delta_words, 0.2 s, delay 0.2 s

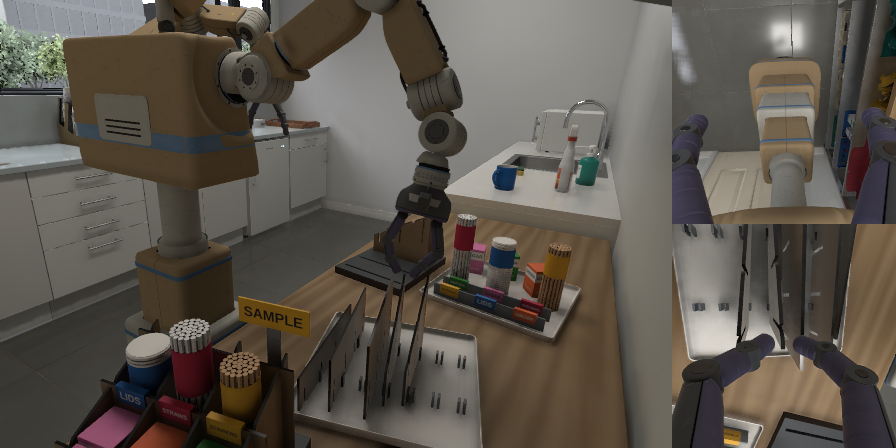R 131 301 655, -21 96 -16, -94 -15 31, 15, tips 0 -16 146, 0 15 147. L -213 134 1304, 0 100 0, 85 0 -52, 126, tips 0 75 146, 0 -74 147. Base. Camera 1309, 1 32 95, 100 -3 0

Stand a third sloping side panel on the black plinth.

R left 1 down 19 away 1 tipaway 0 open 1t500500500i500500500 L right 0 B500500500
